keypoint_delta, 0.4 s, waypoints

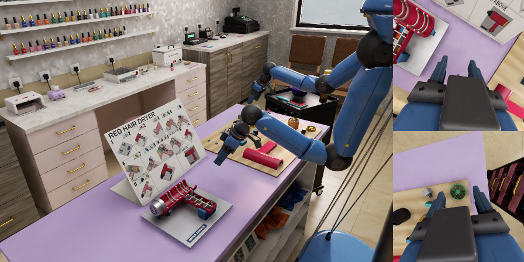R 313 638 1612, -31 91 26, 65 0 76, 68. L 69 609 949, -48 86 15, 30 0 96, 52. Base. Camera 730, -2 46 89, 100 4 0

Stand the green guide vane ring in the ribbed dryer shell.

R493502497 L500501500 B500500500
